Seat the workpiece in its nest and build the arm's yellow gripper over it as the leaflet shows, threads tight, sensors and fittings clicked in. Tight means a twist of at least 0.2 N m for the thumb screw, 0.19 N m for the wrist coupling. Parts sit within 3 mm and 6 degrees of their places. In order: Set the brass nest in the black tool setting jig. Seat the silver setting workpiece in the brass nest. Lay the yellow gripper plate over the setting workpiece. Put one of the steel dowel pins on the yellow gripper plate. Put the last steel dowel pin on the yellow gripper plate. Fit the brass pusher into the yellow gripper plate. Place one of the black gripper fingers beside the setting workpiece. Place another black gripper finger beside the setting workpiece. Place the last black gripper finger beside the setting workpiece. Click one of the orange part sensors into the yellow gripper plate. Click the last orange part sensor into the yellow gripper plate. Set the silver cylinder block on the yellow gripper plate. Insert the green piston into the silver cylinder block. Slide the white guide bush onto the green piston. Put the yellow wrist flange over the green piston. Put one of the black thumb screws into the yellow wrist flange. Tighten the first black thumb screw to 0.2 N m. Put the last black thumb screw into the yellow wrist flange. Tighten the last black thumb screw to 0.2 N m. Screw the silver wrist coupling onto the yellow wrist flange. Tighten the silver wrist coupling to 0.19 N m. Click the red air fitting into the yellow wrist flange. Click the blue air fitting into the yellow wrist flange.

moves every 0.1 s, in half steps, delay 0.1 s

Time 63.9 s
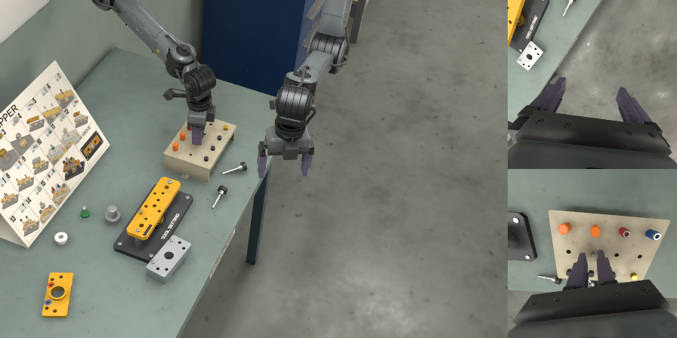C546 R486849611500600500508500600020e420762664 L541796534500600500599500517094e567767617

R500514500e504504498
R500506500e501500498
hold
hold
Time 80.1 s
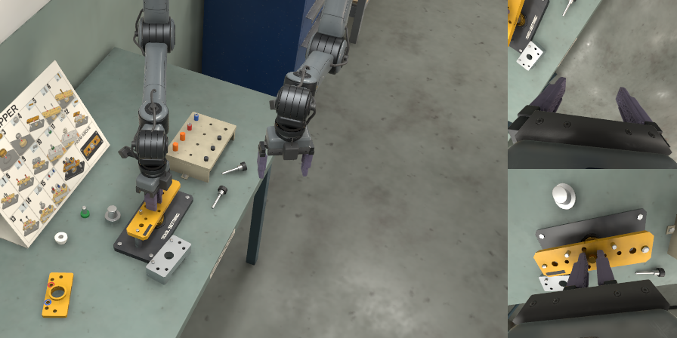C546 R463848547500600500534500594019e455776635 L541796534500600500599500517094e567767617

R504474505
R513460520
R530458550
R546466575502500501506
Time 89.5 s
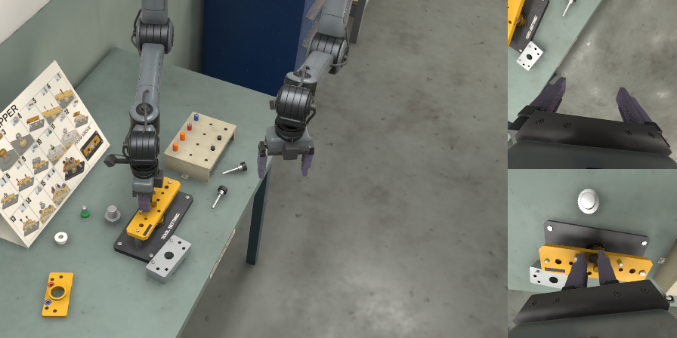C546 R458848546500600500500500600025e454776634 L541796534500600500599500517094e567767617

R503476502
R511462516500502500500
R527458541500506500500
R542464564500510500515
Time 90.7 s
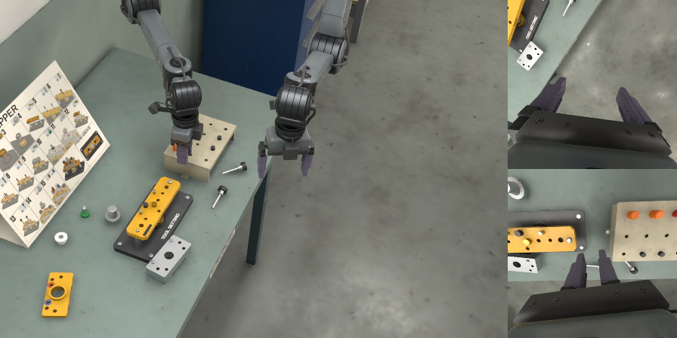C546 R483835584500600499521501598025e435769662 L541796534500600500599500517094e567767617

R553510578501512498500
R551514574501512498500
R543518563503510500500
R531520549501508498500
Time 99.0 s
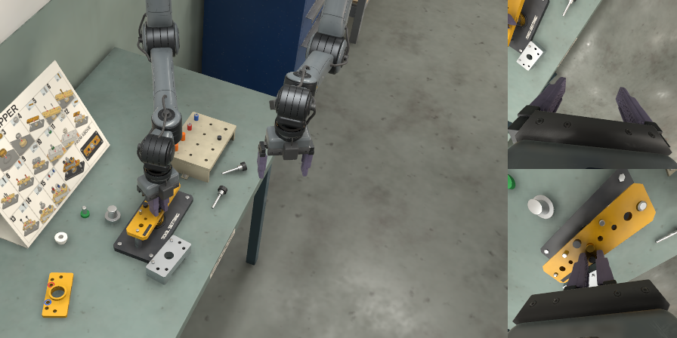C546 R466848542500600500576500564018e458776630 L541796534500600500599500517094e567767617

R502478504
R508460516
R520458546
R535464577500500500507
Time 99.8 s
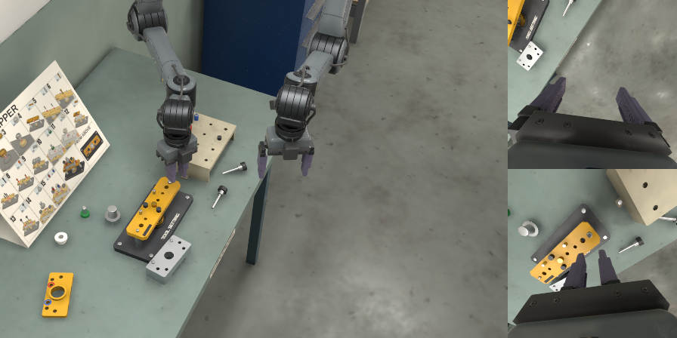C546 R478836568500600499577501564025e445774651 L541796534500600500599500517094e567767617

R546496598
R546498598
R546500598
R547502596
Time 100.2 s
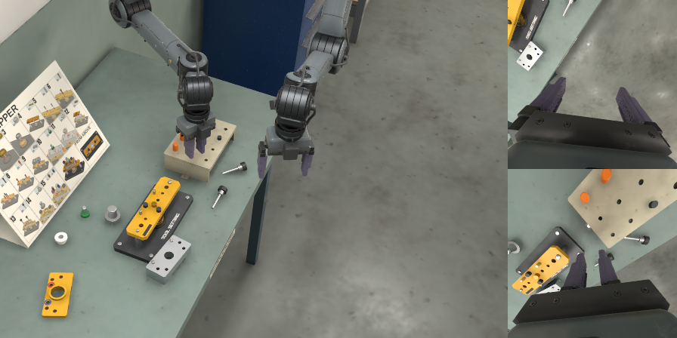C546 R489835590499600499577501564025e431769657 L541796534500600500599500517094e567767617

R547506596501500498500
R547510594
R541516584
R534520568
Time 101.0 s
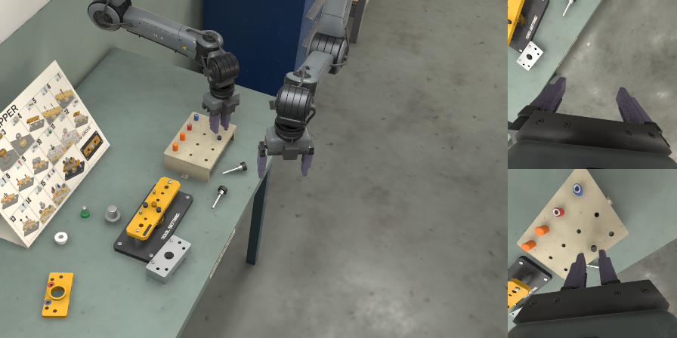C546 R502842619500600500577500564025e423768650 L541796535500600500599500517094e567767617

R500500497
hold
hold
hold
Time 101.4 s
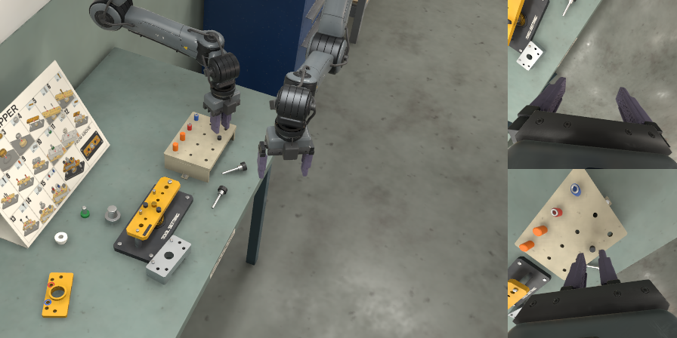C546 R502842618500600500577500564025e423768650 L541796534500600500599500517094e567767617

R500516500
R500532500
R500536503
R500536500
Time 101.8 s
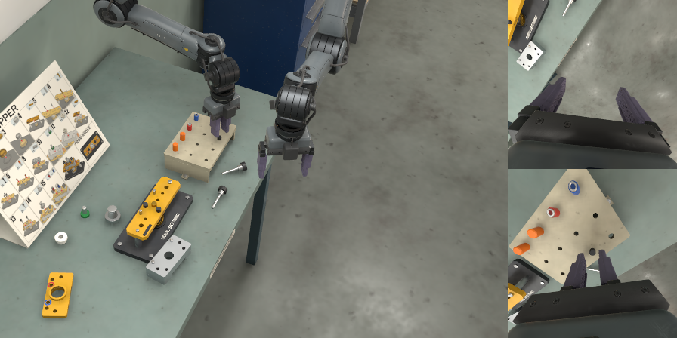C546 R502847618500600500577500564025e427768656 L541796535500600500599500517094e567767617

R498528499
R500518500
hold
R500502500
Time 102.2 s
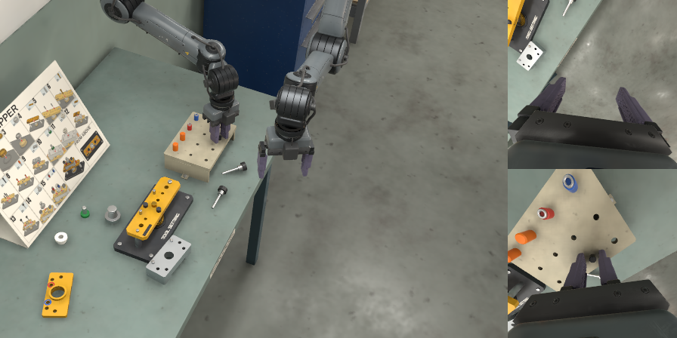C546 R502852618500600500577500564025e429768659 L541796534500600500599500517094e567767617

R500500500500500500475
hold
hold
hold
hold
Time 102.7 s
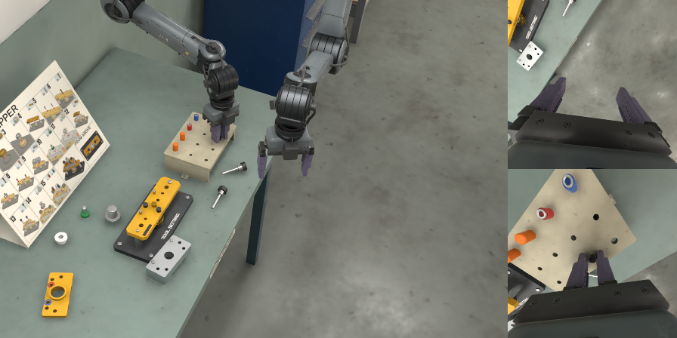C546 R502852618500600500577500564012e429768659 L541796534500600500599500517094e567767617

hold
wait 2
R500482500
R500462500
R498454499
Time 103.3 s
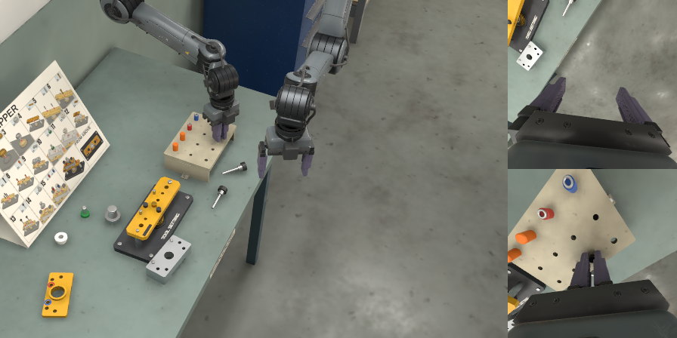C546 R502849618500600500577500564011e427768656 L541796534500600500599500517094e567767617

R500452497
R493450490500504500500
R485448476500510500500
R474454452502518501500
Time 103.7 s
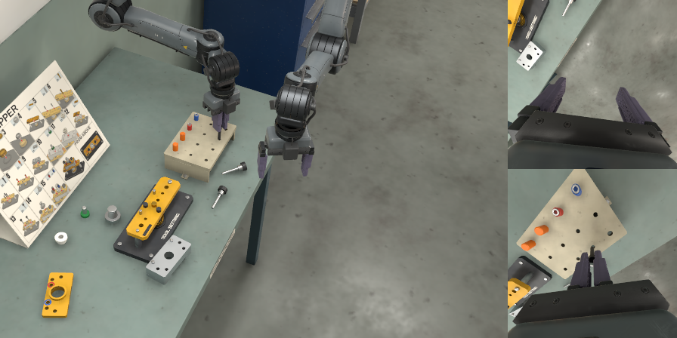C546 R501838617500600500578500563011e420768645 L541796534500600500599500517094e567767617

R462462428502528501500
R455470420500532500500
R453478416500532500500
R451486412499532502500
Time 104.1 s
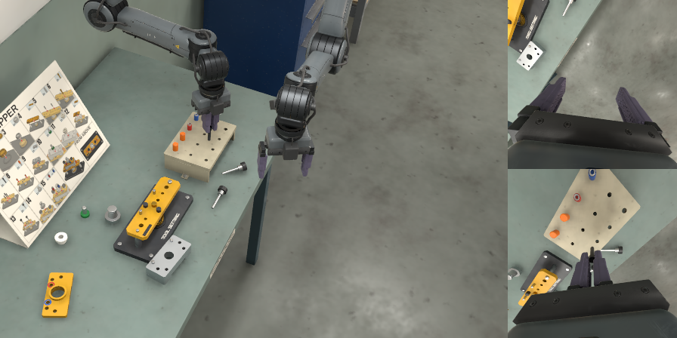C546 R492829601500600500589499545011e422768650 L541796534500600500599500517094e567767617

R452490411499532502500
R451492410499532502500
R449496411499532502500e537516475
R449500411499530502500e537516465
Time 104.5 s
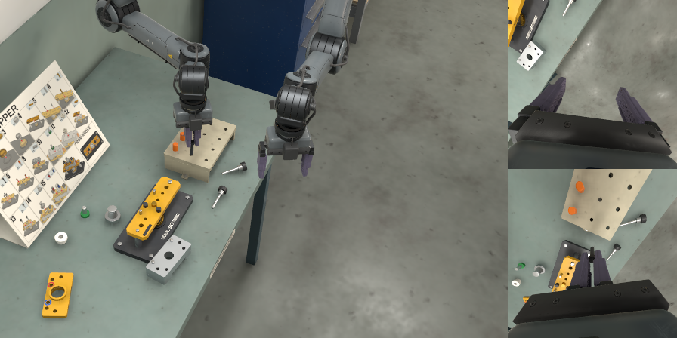C546 R481827581500600500598500521011e431771648 L541796534500600500599500517094e567767617

R451502412500530500500e540516460
R451506412500532500500
R453512416499532502500
R461518430499528502500
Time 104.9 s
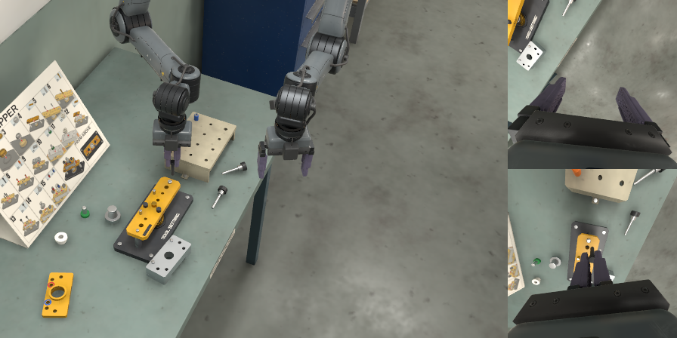C546 R470828562500600501600500497011e441775638 L541796534500600500599500517094e567767617

R470524447499524502500
R483528469499514502500
R494526488
R500516497
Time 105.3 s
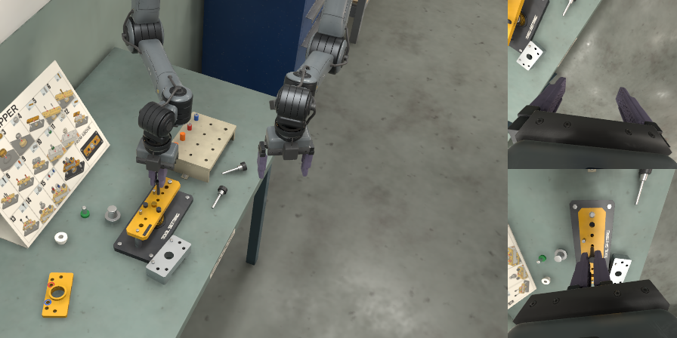C546 R465834552500600500598500482011e450776634 L541796534500600500599500517094e567767617

hold
hold
R499500502
hold
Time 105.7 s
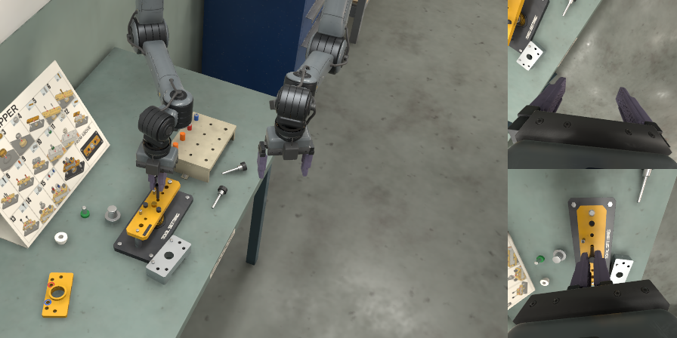C546 R465835551500600500598500483011e450776634 L541796534500600500599500517094e567767617

R500502500501500498500
R500504500
R500506500
R499510502
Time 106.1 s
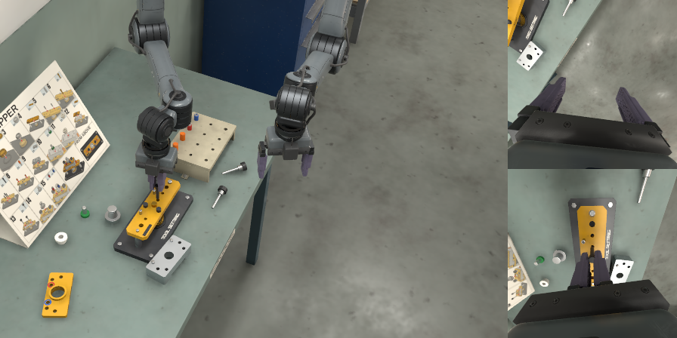C546 R465836552500600500598500483011e452776634 L541796534500600500599500517094e567767617

R500512500
R500510500
R500510500
R499512502
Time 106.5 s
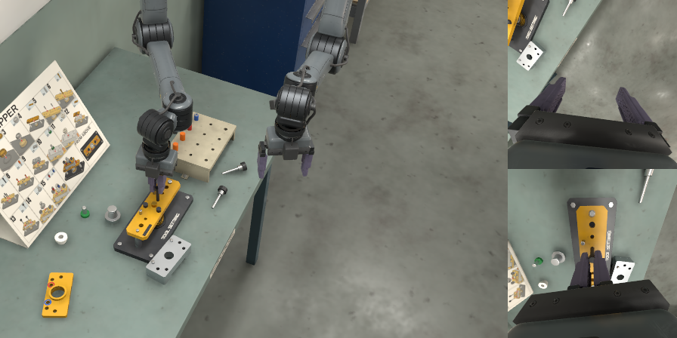C546 R465838552500600500599500483011e455776635 L541796534500600500599500517094e567767617

R500510500
R500510500
R500510500
R499510502
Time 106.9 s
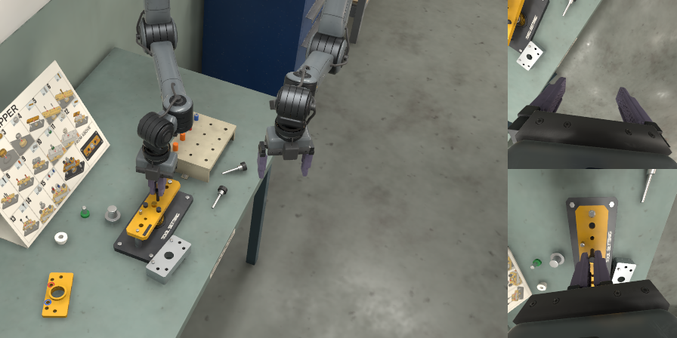C546 R465841552500600500598500483011e457776635 L541796534500600500599500517094e567767617

R499510502
R500512500
R500512500
R500510500
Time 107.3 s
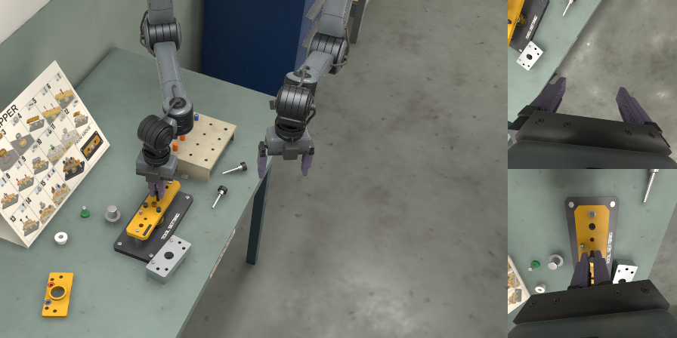C546 R465843552500600500598500483011e460776635 L541796534500600500599500517094e567767617

R500510500
R500510500
R500510500
R499510502
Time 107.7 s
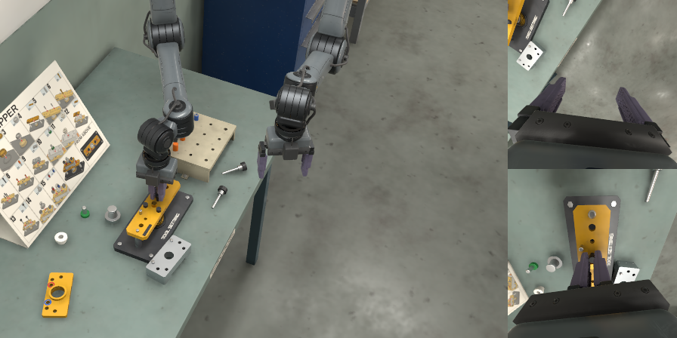C546 R465845552500600500598500483011e462776635 L541796534500600500599500517094e567767617

R499512502
R500512500
hold
hold
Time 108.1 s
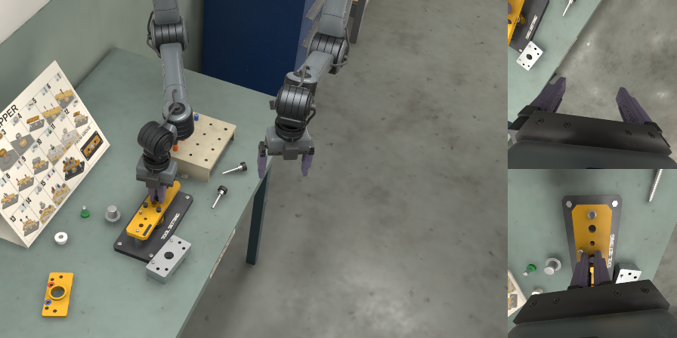C546 R465848552500600500598500483011e464775635 L541796534500600500599500517094e567767617

hold
R499502502500500500515
R499502502500500500506
hold
hold
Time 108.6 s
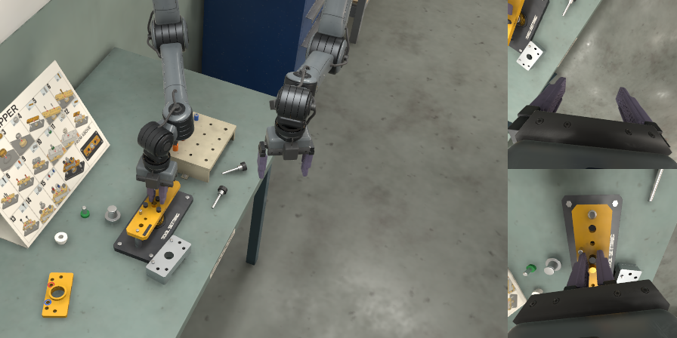C546 R465848552500600500598500483026e464775635 L541796534500600500599500517094e567767617

R500490500
R500470503
R501456521500486500500
R506454552500464500500
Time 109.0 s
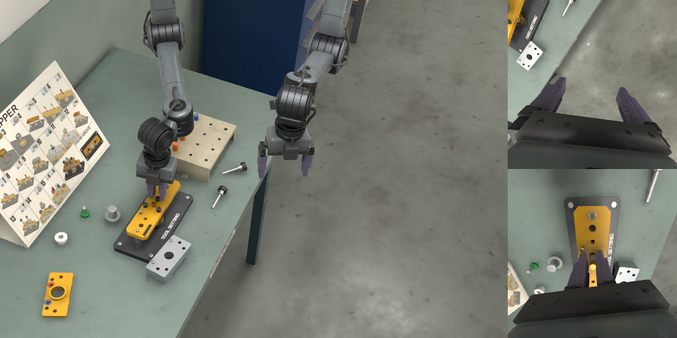C546 R465842554500600500599500487017e458776637 L541796534500600500599500517094e567767617

R511460581500448500511
R515470599500438500500
R514480607500434500500
R513490608500434500500
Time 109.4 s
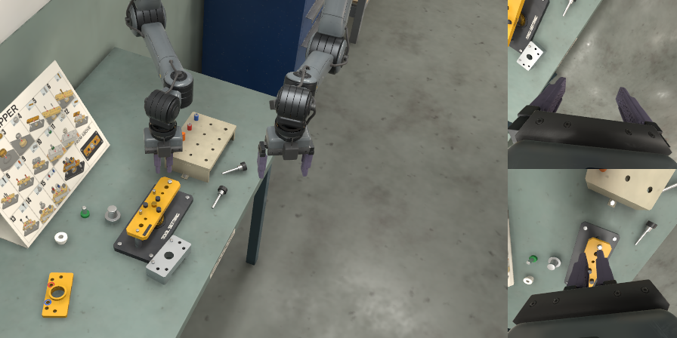C546 R467835574500600500595500531028e444772657 L541796534500600500599500517094e567767617

R513496605500438500500
R514502601501440498500
R512508587501446498500
R509514570500456500500
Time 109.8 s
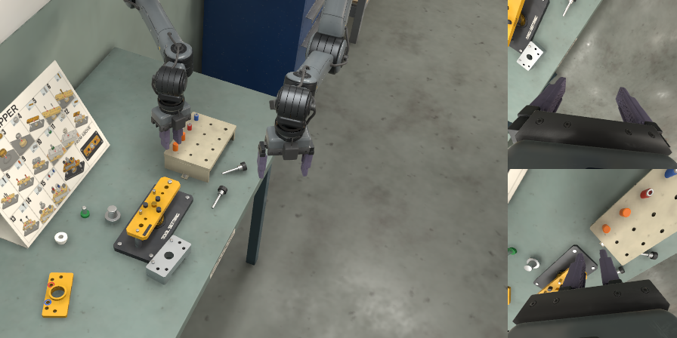C546 R470835596500600500571500570028e438763676 L541796535500600500599500517094e567767617

R506516548500466500500
R504520528500480500500e515488524
R503516515500492500500
hold
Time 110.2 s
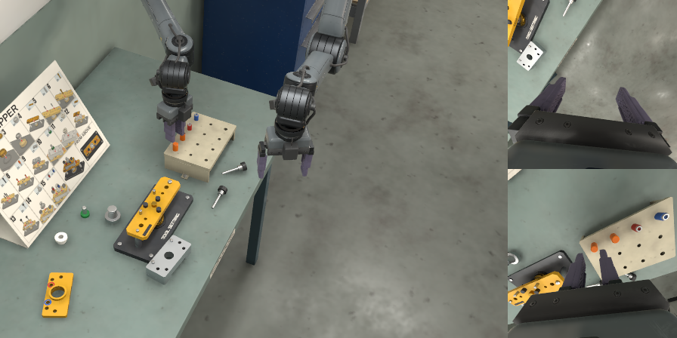C546 R471839604500600500558500582028e439759682 L541796534500600500599500517094e567767617

hold
R498500499500500500500
hold
hold
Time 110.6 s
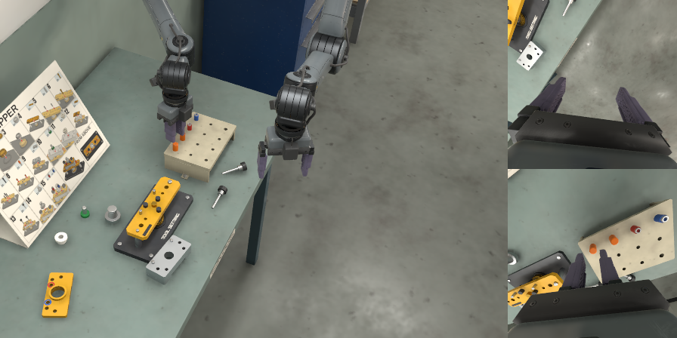C546 R471839604500600500557500582028e439759682 L541796534500600500599500517094e567767617

R500518500
R500536500
R502544501
R500542500
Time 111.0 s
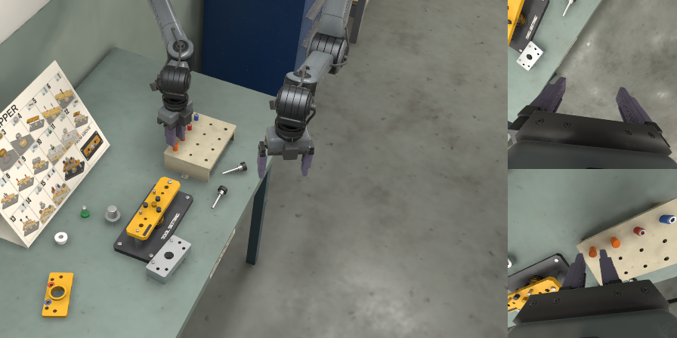C546 R471846604500600500557500582028e446760683 L541796534500600500599500517094e567767617

R500532500
R500520500
R500510500
hold
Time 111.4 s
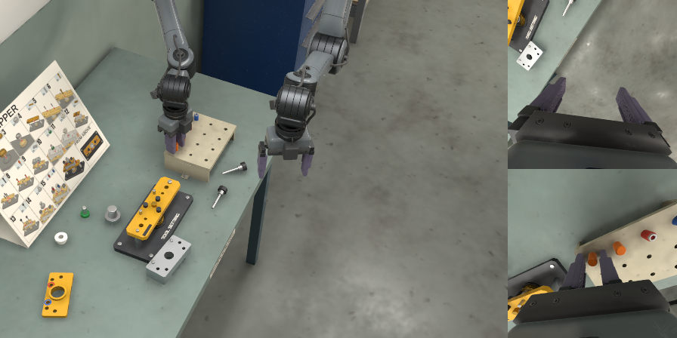C546 R471851604500600500557500582028e450760683 L541796534500600500599500517094e567767617

hold
R500498500500500500472
hold
hold
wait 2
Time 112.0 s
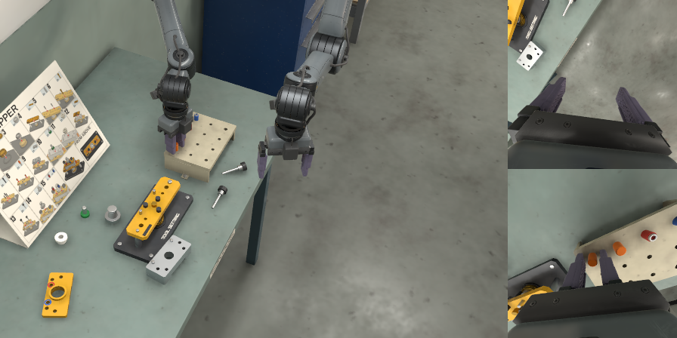C546 R471851604500600500557500582028e450760683 L541796534500600500599500517094e567767617

hold
hold
hold
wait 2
R500480500
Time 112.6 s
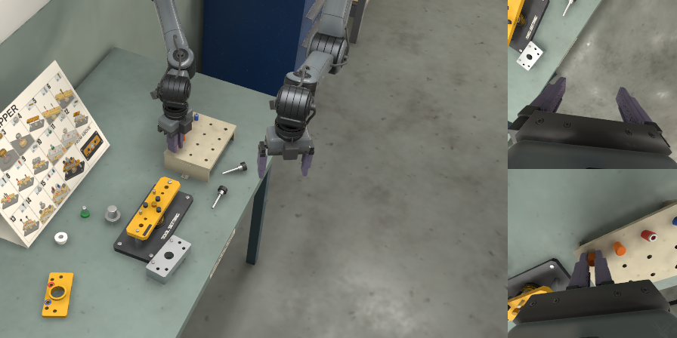C546 R471851604500600500557500582014e450760683 L541796534500600500599500517094e567767617

R498460499
R496450495500498500500
R496446482500490500500
R489446449500468500500
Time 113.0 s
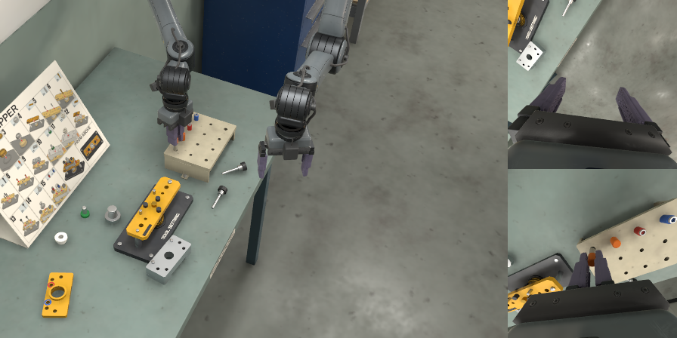C546 R471842603500600500556500583014e444760683 L541796535500600500599500517094e567767617

R483452414500444500500
R481462390500434500500
R478474383500430500500
R476482379500430500500
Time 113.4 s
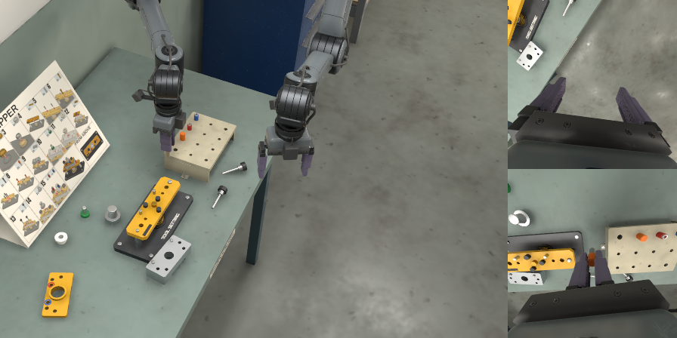C546 R467832583500600500516500599014e441766672 L541796534500600500599500517094e567767617

R476488379500430500500
R475492378499430502500
R474498379499430502500
R475504381498430499500
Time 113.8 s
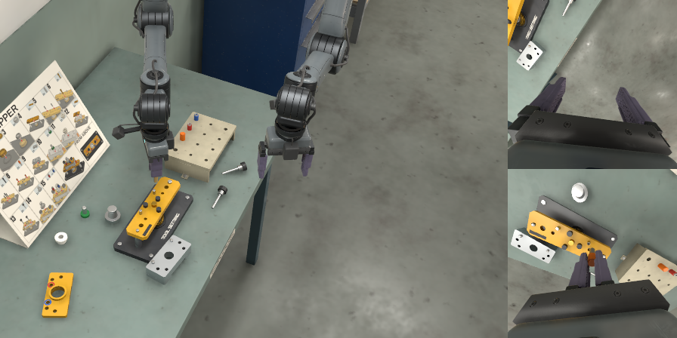C546 R462830556500600500463499593014e453775649 L541796534500600500599500517094e567767617

R479508386498432499500
R481516405499440502500
R483522429499452502500
R490528460498472499500
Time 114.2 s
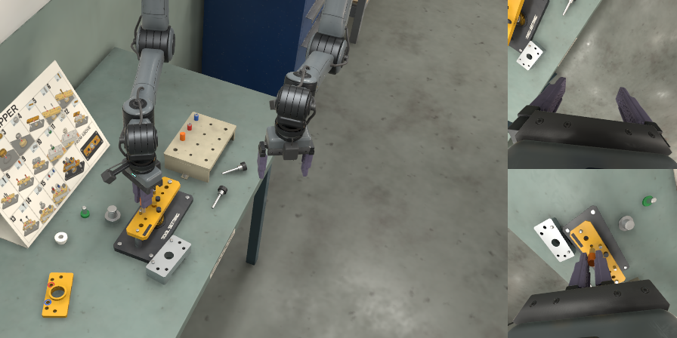C546 R457833531500600501421499561014e455775621 L541796534500600500599500517094e567767617

R498530483498490499500
R500520497
hold
hold
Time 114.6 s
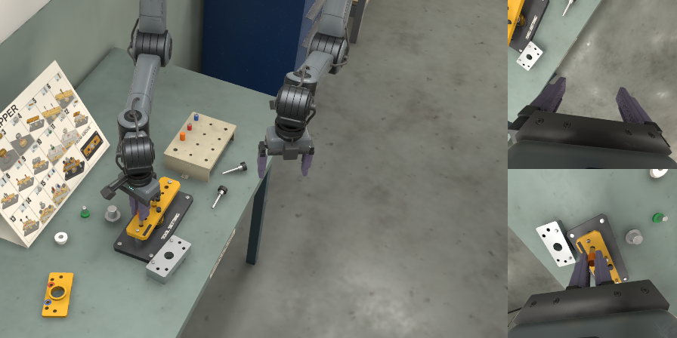C546 R457838529500600500418500557014e454775619 L541796534500600500599500517094e567767617

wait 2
R500502500
R500504500
R500506500
R500508500
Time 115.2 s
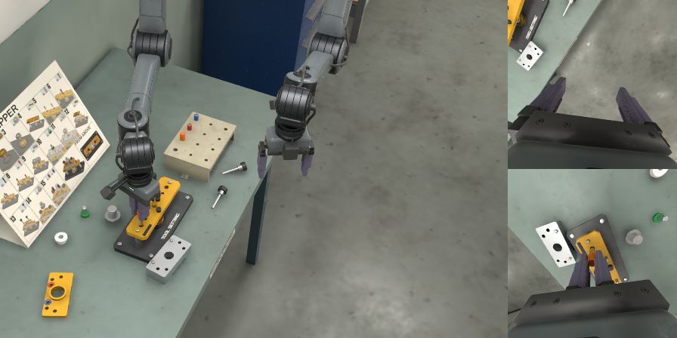C546 R457838529500600500418500557014e454775619 L541796534500600500599500517094e567767617

R500510500
R501510498
R501510498
R500510500
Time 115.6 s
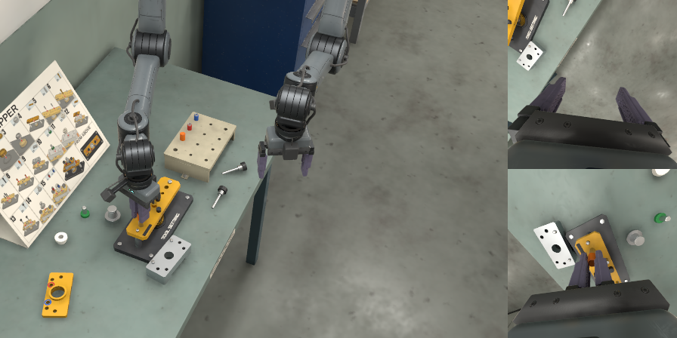C546 R457840529500600500418500557014e454774618 L541796534500600500599500517094e567767617

R500516500
R500520500
R500488500500500500500
hold
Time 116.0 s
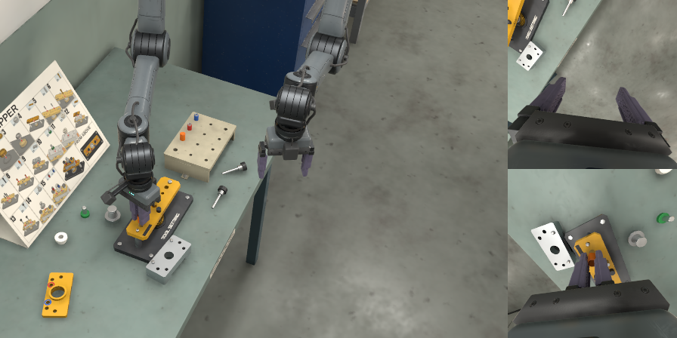C546 R457842529500600500418500557014e454775618 L541796534500600500599500517094e567767617

hold
hold
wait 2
R500502500
R500504500
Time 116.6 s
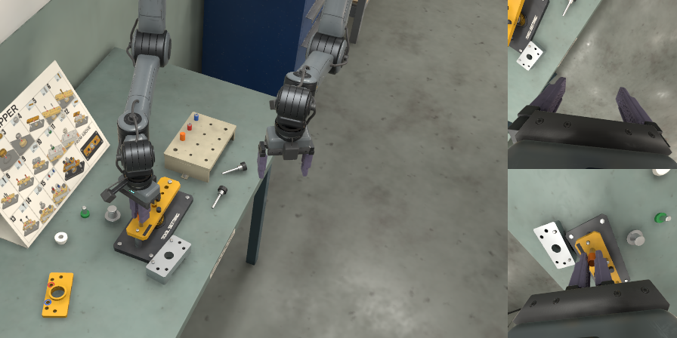C546 R457840529500600500418500557014e454775618 L541796534500600500599500517094e567767617

R500506500
R500506500
R500508500
R500508500
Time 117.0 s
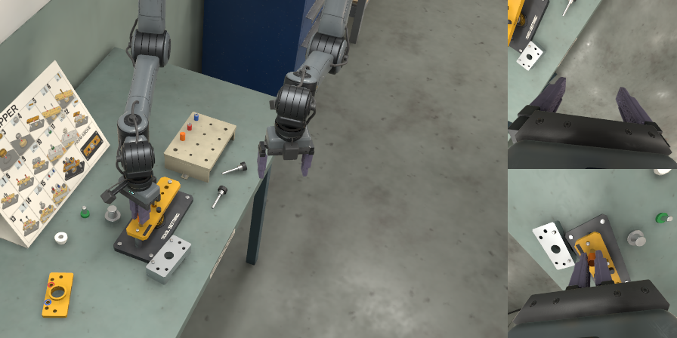C546 R457841529500600500418500557014e454775618 L541796534500600500599500517094e567767617

R500506500
R501506498
R501506498
R500506500
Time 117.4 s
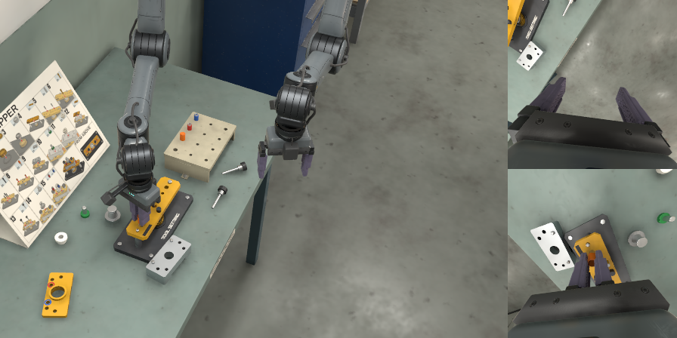C546 R457843529500600501418500557014e453774618 L541796534500600500599500517094e567767617

R500508500
R500508500
R500506500
R500506500
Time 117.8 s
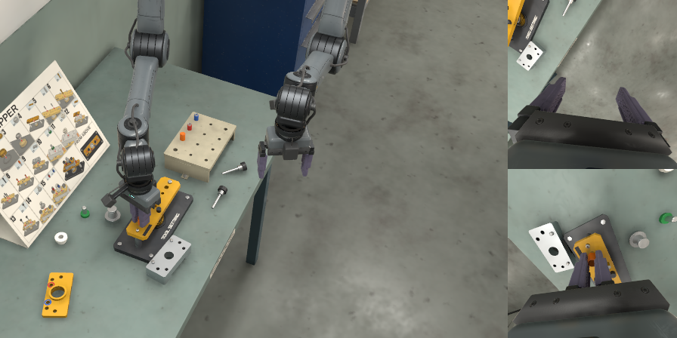C546 R457845529500600500418500557014e453774618 L541796534500600500599500517094e567767617

R500506500
R498506499
R498506499
R500506500
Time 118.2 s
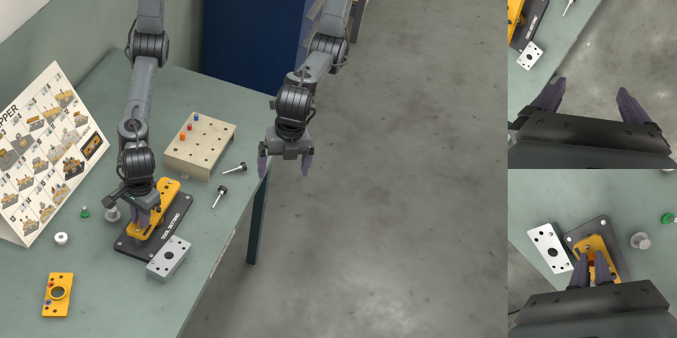C546 R457846529500600500418500557014e453774617 L541796534500600500599500517094e567767617

R500508500
hold
R500506500500500500500
hold
R499506502
R500506503
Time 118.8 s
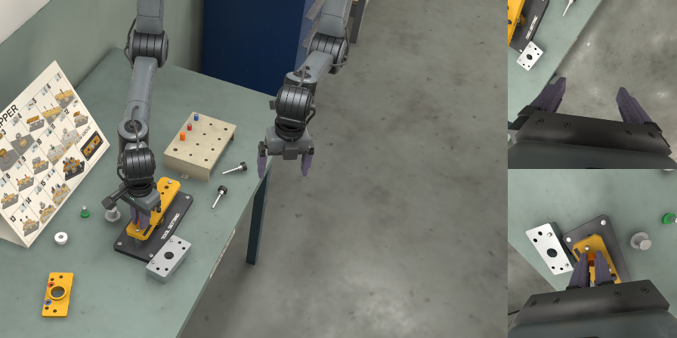C546 R457847529500600500418500557014e452774617 L541796534500600500599500517094e567767617

R500506503502500501500
hold
R500500500498500499500
hold
hold
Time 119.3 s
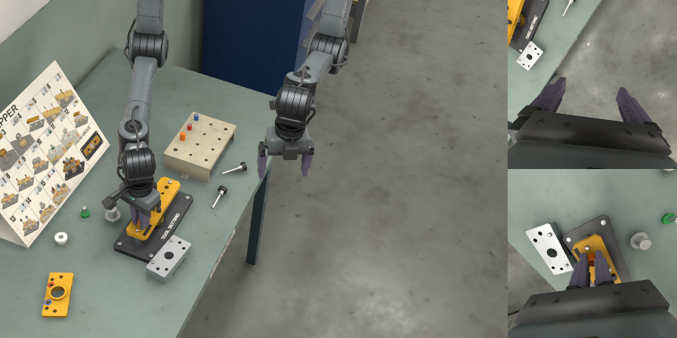C546 R457847529500600500418500557014e453774618 L541796534500600500599500517094e567767617

hold
R500500500500500500500
hold
R500496500
hold
R500496500
R500498500
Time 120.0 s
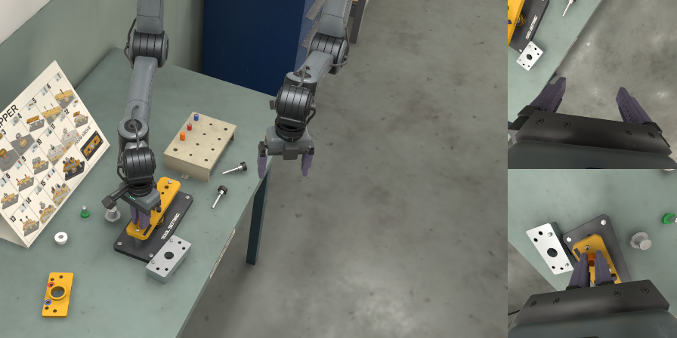C546 R457846529500600500418500557014e452774618 L541796534500600500599500517094e567767617

R500502500
hold
R500502500
hold
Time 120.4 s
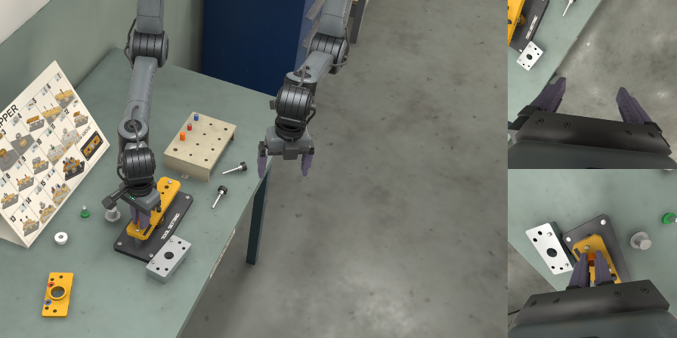C546 R457847530500600500418500557014e452774618 L541796534500600500599500517094e567767617

hold
R500502500500500500515
R500502500500500500507
hold
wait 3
